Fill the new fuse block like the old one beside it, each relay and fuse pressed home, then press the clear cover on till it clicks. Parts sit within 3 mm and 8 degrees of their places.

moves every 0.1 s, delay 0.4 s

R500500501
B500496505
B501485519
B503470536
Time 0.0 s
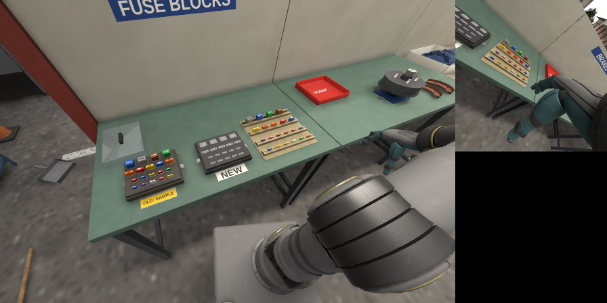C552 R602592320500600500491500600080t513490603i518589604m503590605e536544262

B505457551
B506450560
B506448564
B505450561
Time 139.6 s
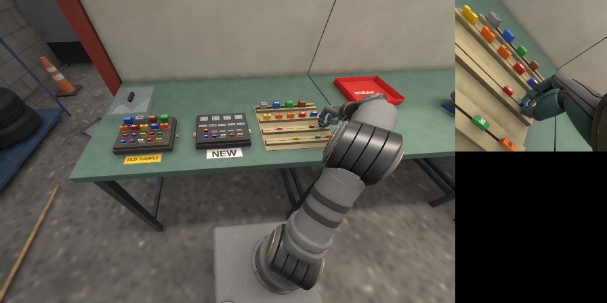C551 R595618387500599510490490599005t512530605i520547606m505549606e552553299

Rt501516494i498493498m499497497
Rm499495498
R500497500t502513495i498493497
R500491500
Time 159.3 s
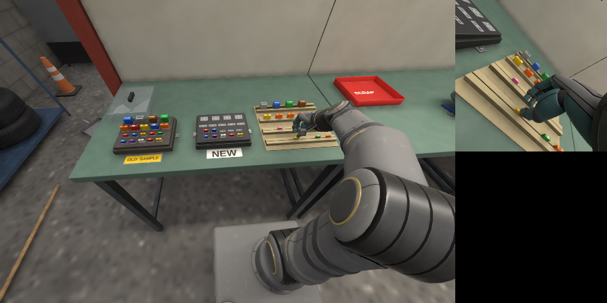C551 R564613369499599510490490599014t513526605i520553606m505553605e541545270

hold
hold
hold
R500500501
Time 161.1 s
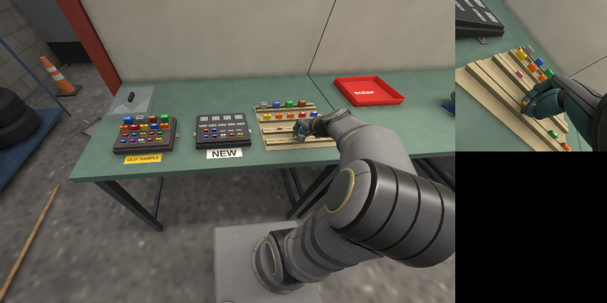C551 R565618369499599510490490599003t513531605i520547606m505547606e541545273

R500494500t502516494m499495497
R500487501i499495497
R496478501t502513495i498494497m499494497
R490471502
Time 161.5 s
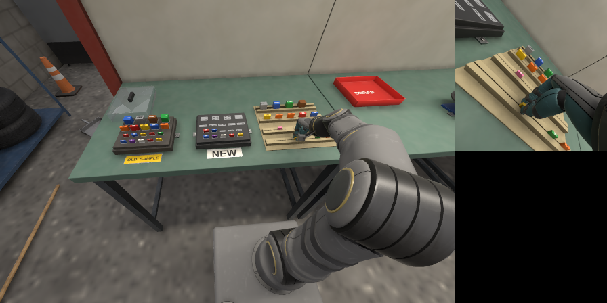C551 R565618369499599510490490599001t512531605i520544606m506546605e541545273

R475468502
R458471504
R445480505
R438489506
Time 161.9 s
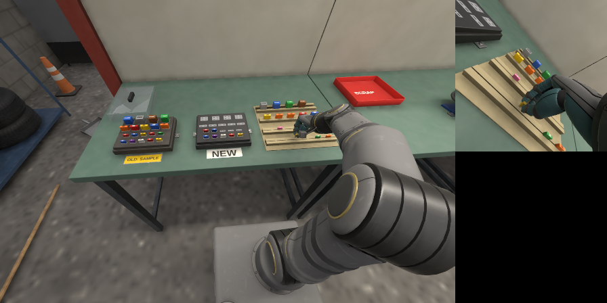C551 R564613369499599510490490599001t513533604i520546606m505547605e541545271

R435495506
R434499505
R434499506
R434500506
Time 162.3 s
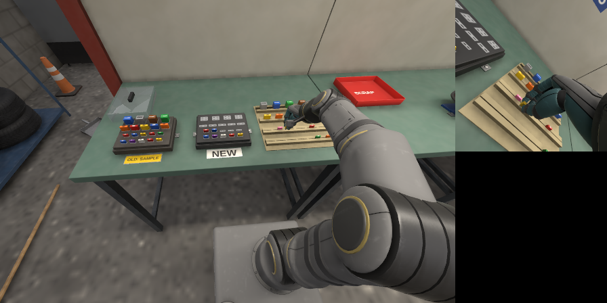C551 R548604370500599510490490599001t513533604i520546606m505547605e540545264

R434500506
R435500506
R436501505
R439502505
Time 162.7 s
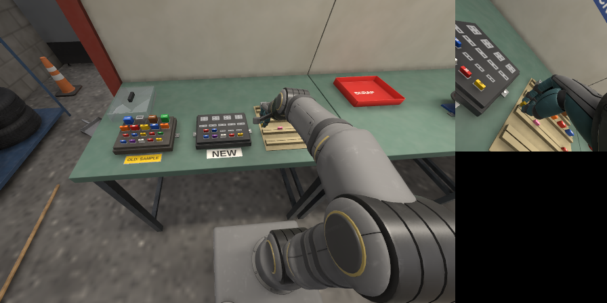C551 R528604372500599510490490599001t513533604i520546606m505547605e538545264

R448506505
R460510504
R476513502
R488513501
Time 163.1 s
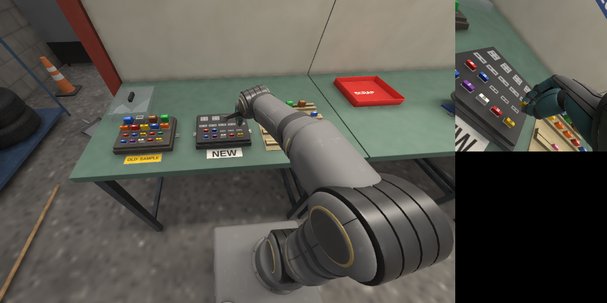C551 R503604373500599510490490599001t513533604i520546606m505547605e534544270

R497510500
hold
hold
R501500501
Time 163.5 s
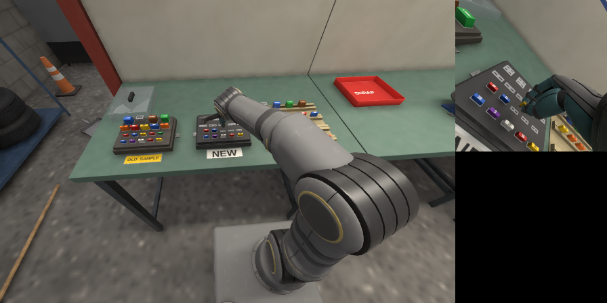C551 R493607374500599510490490599001t513533604i520546606m505547605e533545275

hold
hold
hold
hold
Rt501512496
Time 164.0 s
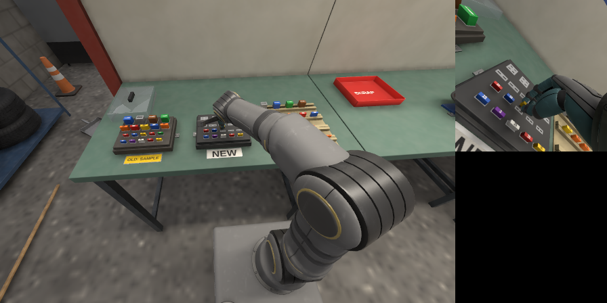C551 R493609374499599510490490599001t513533604i520546606m505547605e533545276

R502499501
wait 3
R500500500
hold
R500501499500501499500t502515494i498492497m500493496
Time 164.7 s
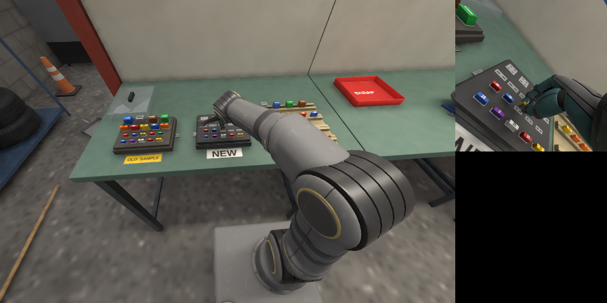C551 R493609374499599510490490599001t512533605i520546605m505547605e533545276

R500503499500503498500t502516493m500492496
R500506499500504497500
R500508500i499491497
R500508500
R501508500
R501507499
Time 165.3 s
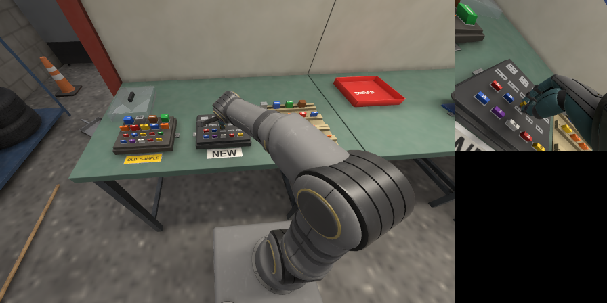C551 R493609373500599510491490599000t513533604i519546606m506546605e533545276

hold
hold
hold
R501508500t502520492i497490496m498491496
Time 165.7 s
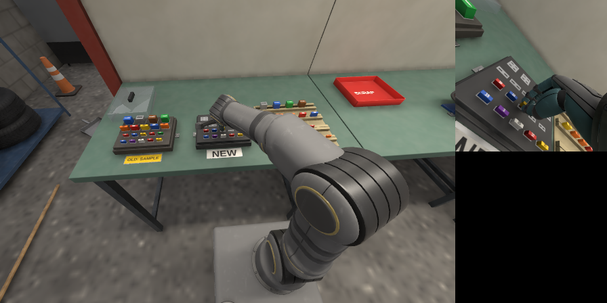C551 R493611373502599511494490599000t513533604i521545606m506546605e532545277

R501512499t504532482i495483491m498485491
R501515499t506539474i494479488m498481488
R502517499t507538474
R502516499t507538473
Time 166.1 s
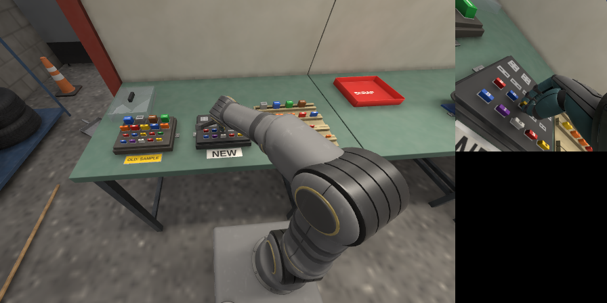C551 R493612373502599511494489599000t513533604i521545606m506546605e532545277

hold
Rt507537474
hold
hold
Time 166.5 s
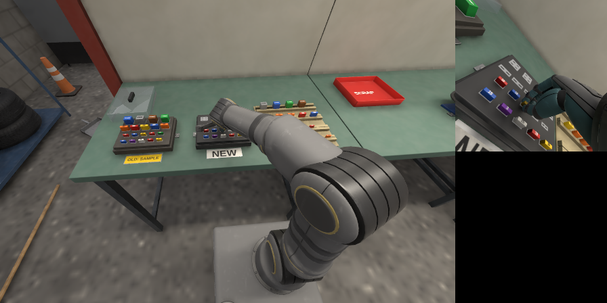C551 R493613373502599512493488599000t512534604i520545605m505546604e532545277

R502506500t503521490i497488495m499489495
R502501500t500500499i500499500m500499500
R502499500499500499500t500499500i500501500m500501500
R502498499t500498500i500501500m501501500
